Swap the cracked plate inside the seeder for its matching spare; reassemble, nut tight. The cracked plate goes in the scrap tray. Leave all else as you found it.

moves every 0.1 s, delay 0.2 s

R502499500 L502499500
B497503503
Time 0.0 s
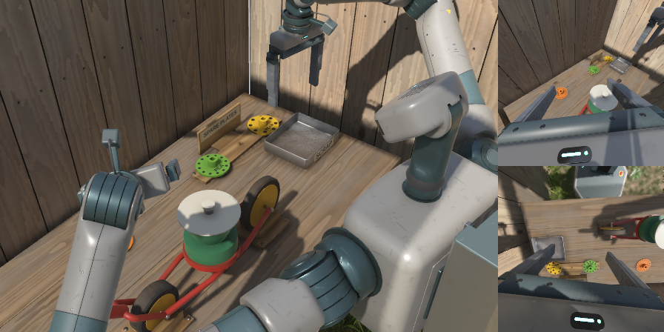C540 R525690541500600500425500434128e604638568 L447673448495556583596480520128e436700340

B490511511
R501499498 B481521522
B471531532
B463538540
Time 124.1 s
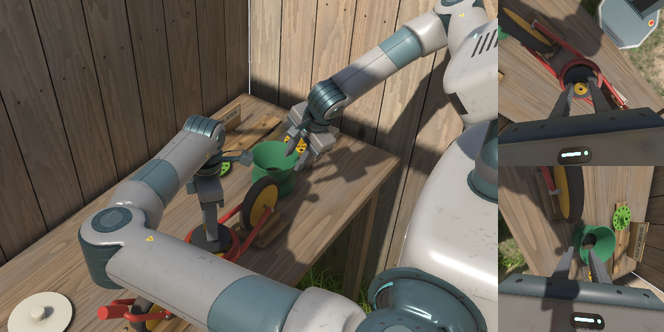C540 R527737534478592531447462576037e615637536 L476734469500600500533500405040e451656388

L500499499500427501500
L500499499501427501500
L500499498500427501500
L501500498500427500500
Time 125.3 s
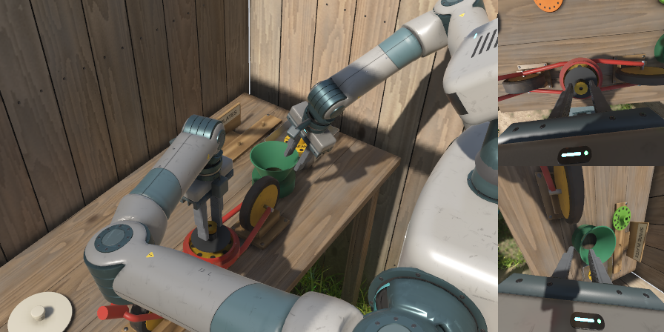C540 R527737534478592531447462576037e615637536 L476734469500600500548500588040e452664387

hold
L500499498500497500500
L500499498500504500500
L500499498500512500500
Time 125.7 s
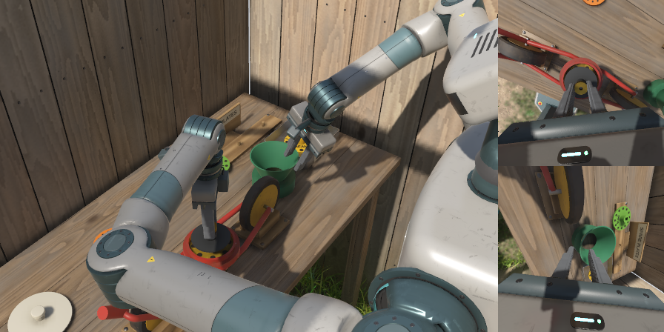C540 R527737534478592531447462576037e615637536 L476734469500600500505500600029e453666387

L500499498500531500500
L500499498500550500500
L500499498500565500500
L500499498500572500500
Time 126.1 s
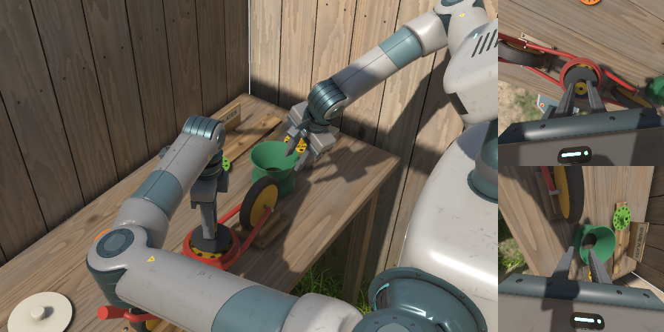C540 R527737534478592531447462576037e615637536 L476734469500600500515500599029e452666387

L500499499500575500500
L500499499500577500500
L500499499500577500500
L500499499500577500500
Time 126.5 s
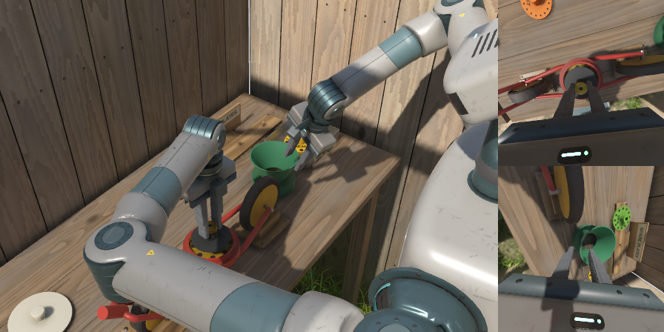C540 R527737534478592531447462576037e614637536 L476734469500600499568500573029e452662388

L500499499500577500500
L501499499500577500500
L501499499500577500500
L501499499500577500500
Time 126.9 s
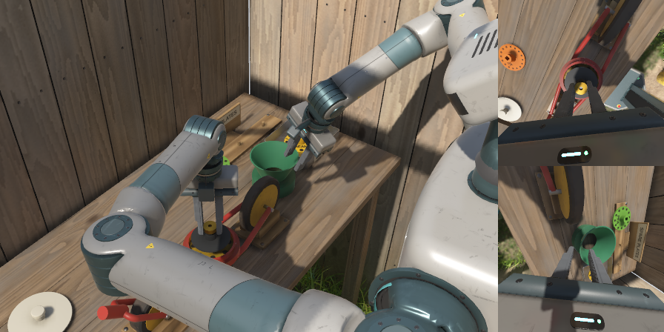C540 R527737534478592531447462576037e614637536 L476734469500600500600500491029e451659388

L501499499500577500500
L501499498500577500500
L501499498500577500500
L501499498499573500500
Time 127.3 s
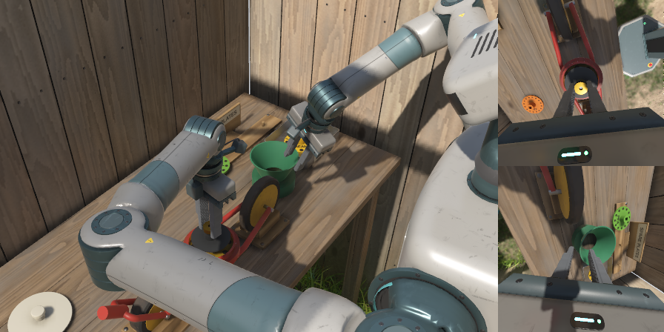C540 R527737534478592531447462576037e614637536 L476734469500600500562501422029e451656388

L501499498499555500500
hold
hold
hold
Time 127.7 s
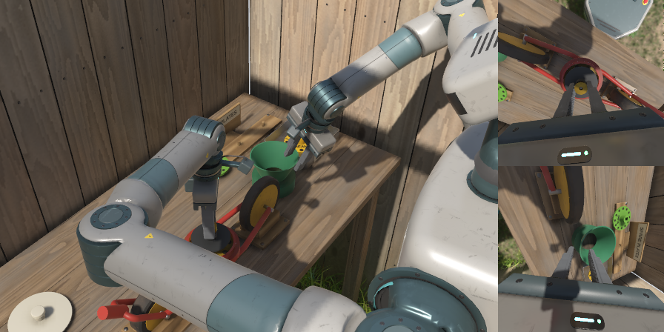C540 R527737534478592531447462576037e615637536 L476734469500600501492501400029e450654388

hold
hold
L501499498500509500500
L501499498500514500500
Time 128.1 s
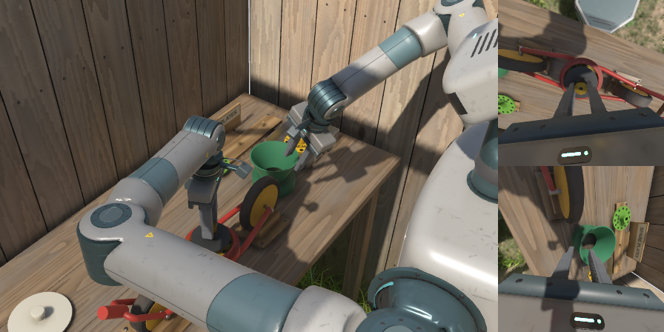C540 R527737534478592531447462576037e615637536 L476734470500600500481500402029e450654388

L501499498500514500500
hold
L501499498500506500500
hold
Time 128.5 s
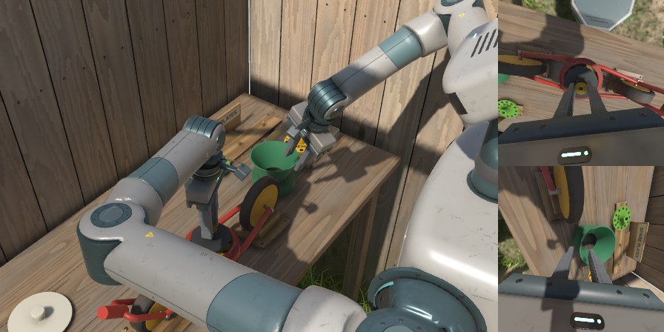C540 R527737534478592531447462576037e615637536 L476734470500600500473500404029e450654388

hold
hold
R498508501e494507501 L501499498500503500521
R496518504e492514501 Le501502501
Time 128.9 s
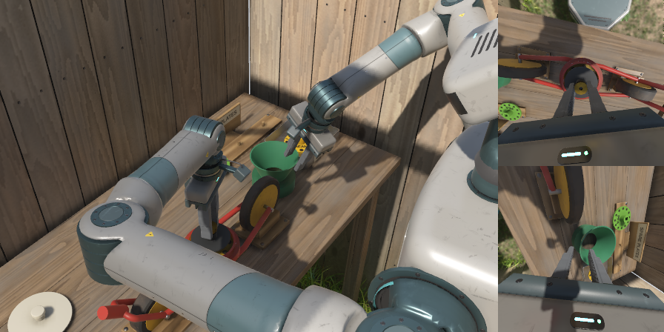C540 R527737534478592531447462576037e615637536 L476734470500600500470500405029e450654388

R494527506501499500500e487518501
R493530507
R493526506
R495522505 L500498498
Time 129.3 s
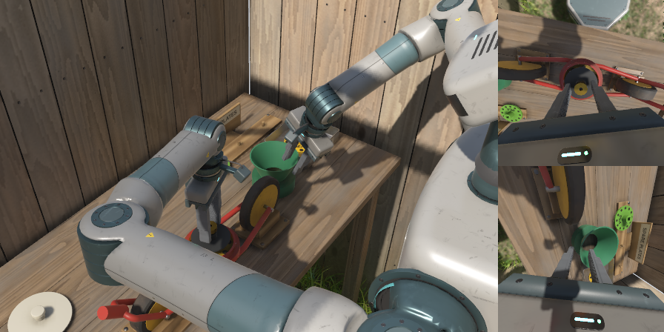C540 R525743535478592531447462575037e613640536 L476734469500600500468500405050e450654388

R496517504 L500489498
R497514503 L499479497500499500500
R498509502 L493474494500496500500
R499505501500500500463 L487476490501492501500
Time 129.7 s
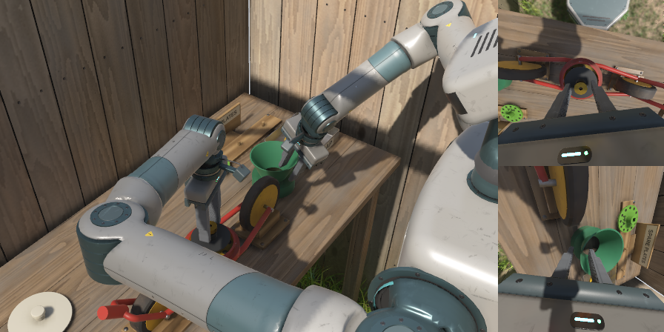C540 R524749537478592531446462575037e609644536 L476734469500600500467500406050e450653388

L478480485502486502500
L471483480503482502500
L465484477503479502500
L463485476503478502500
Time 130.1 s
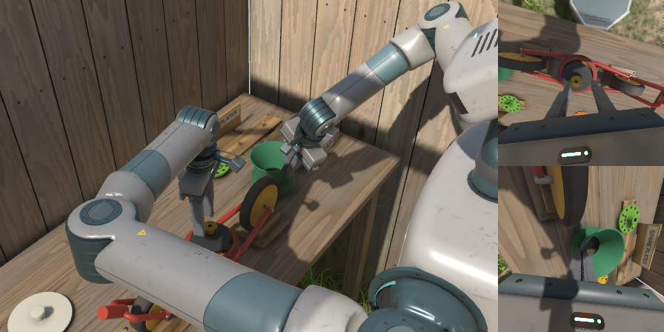C540 R523752538477592531446461575002e608645536 L471726467499600501476501403050e448649386

L462485476503478502500
L462486476503478503500
L465487477502479503500
L469488480502482502500
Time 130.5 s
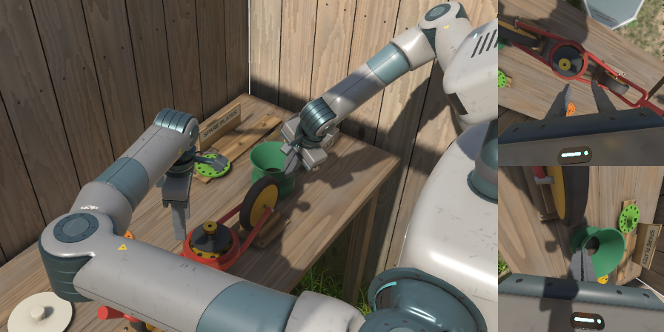C540 R523752538477592531447461575002e608645536 L462722461496600504496504400050e442646376

L479491485501487501500
L488495491
hold
hold
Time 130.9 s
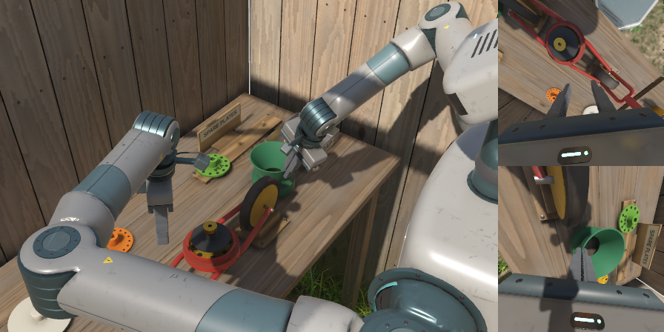C540 R523752538477592531447461575002e609645536 L451718455493600505517506402050e438644368

hold
R500485498500499499500 L494501497501494501500
R500470498500497499500 L488504495502488501500
R498449496500495500500 L482507492504482502500
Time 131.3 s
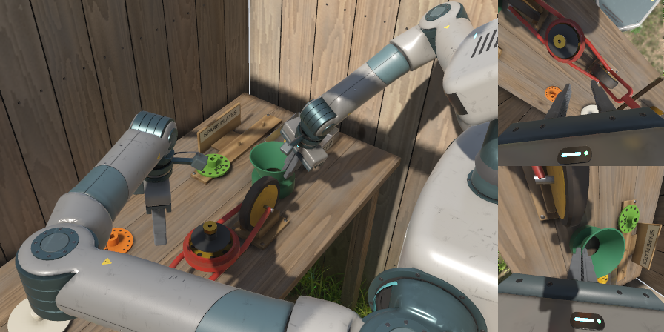C540 R523752538477592531447461575002e609645536 L450718454493600505518506402050e438644367

R497436493500493500500e518475499 L479508491505479502500e496506491
R496429489500491500500e518473498 L477509490505477502500e496511487
R494427486501490500500e514473498 L476510490505476502500e496513485
R491427481501490500500e509476498 L475510490506475502500
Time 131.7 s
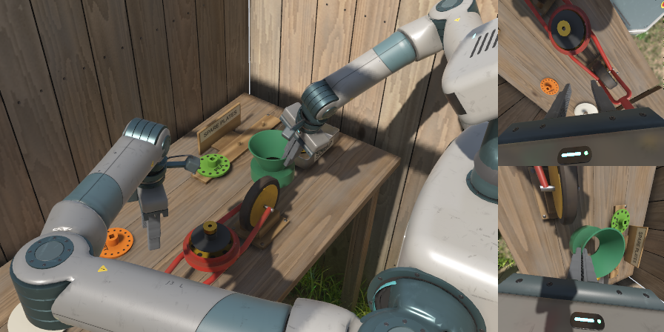C540 R522738537476592530442462572002e613641536 L445721452490599507535510407050e437645364

R489429477501490500500e502476498 L475511490506475501500
R486431470500489500500e497476499 L475510491506475501500
R485434465500489500500e490474499 L475510490506475501500
R482438459500489500500e483474500 L475510490507475501500
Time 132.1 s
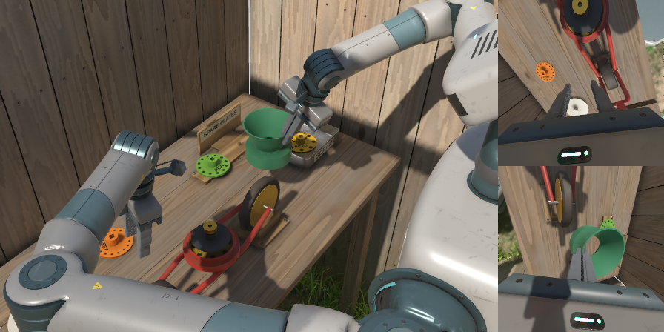C540 R520716532473592527435462566002e617633535 L438724450487599509558515420050e436649360

R480443454500489500500e474472499 L475510490507475501503
R477448449500490500500e466471499 L475510490507475501500
R474454444500490500500e459469498 L475511491507475501500
R473462440500490500500e452470496 L475511491508475501500
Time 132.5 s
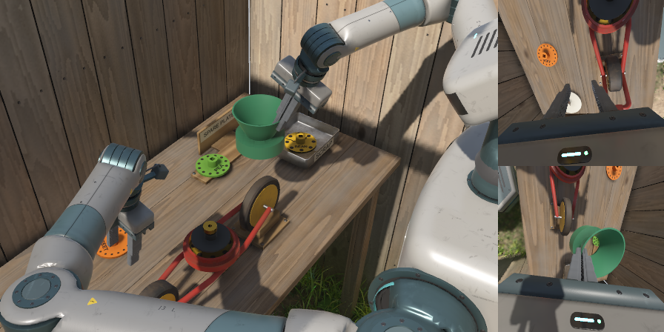C540 R514698520470592524428462558002e614625535 L430727447483598512577520439053e435652355

R472470436500489500500e446472494 L475511490508476501500
R470479433500489500500e441474492 L475511490508476500500
R469487431500489501500e436477489 L476511490508476500500
R469499431500489501500e432483486 L476510491508476500500
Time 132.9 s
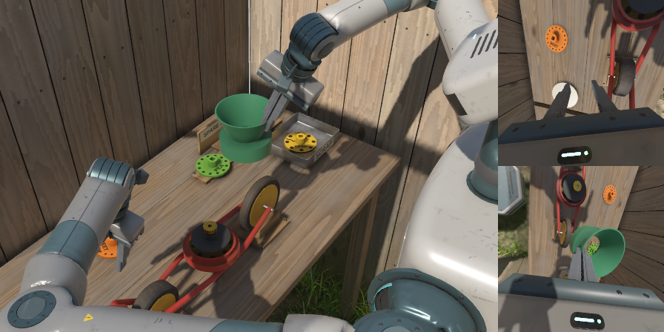C540 R507688505468593521423462551002e601616534 L423730445480597514588524460053e434655351

R470509432500489501500e430490484 L476511490509476500500
R472523435500489500500e430500484 L476511491509476500500
R475534441500489500500e433512484 L476511491509476499500
R479546451500490500500e441523487 L476511491509476499500
